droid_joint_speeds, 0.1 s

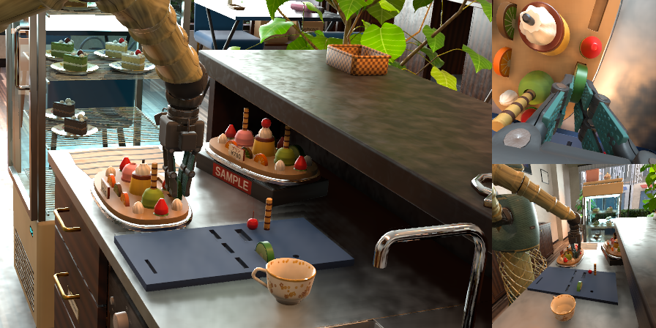R joints 121 30 47 111 -70 -56 -38, 681 -86 66, -1 4 -100, 98 22 0, 13. Torso joints 583. Base. Camera 466 -1686 657, 21 93 -31, 98 -19 8

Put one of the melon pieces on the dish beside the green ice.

[-0.02, -0.02, -0.02, 0.00, -0.02, 0.04, 0.02, 1.00, 0.000, 0.000, 0.000, 0.00]
